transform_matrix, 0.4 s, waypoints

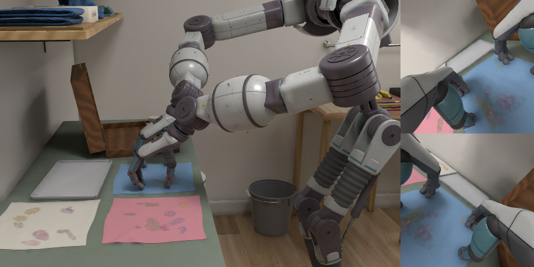R 713 152 21, 1 0 -100, 100 5 1, 56, tips 21 20 153, 29 96 154, 6 96 155. L 717 337 21, 2 0 -100, -99 11 -1, 56, tips 21 -20 153, 30 -96 154, 6 -97 154. Base. Camera 712 1601 553, -10 -95 -29, -99 11 0
right matrix: -0.055 0.998 0.006 0.713 0.998 0.055 -0.001 0.152 -0.002 0.006 -1.000 0.021; gripper: 0.056; thumb: 0.021 0.020 0.153; index: 0.029 0.096 0.154; middle: 0.006 0.096 0.155
left matrix: -0.110 -0.994 0.015 0.717 -0.994 0.110 0.002 0.337 -0.004 -0.015 -1.000 0.021; gripper: 0.056; thumb: 0.021 -0.020 0.153; index: 0.030 -0.096 0.154; middle: 0.006 -0.097 0.154
base: 0.000 0.000 0.000

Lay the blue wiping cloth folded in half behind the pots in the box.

right matrix: -0.055 0.998 0.005 0.713 0.998 0.055 -0.001 0.152 -0.002 0.005 -1.000 0.017; gripper: 0.052; thumb: 0.021 0.023 0.153; index: 0.029 0.094 0.155; middle: 0.006 0.094 0.155
left matrix: -0.110 -0.994 0.015 0.717 -0.994 0.110 0.002 0.337 -0.004 -0.015 -1.000 0.017; gripper: 0.054; thumb: 0.021 -0.021 0.153; index: 0.030 -0.095 0.154; middle: 0.006 -0.096 0.154
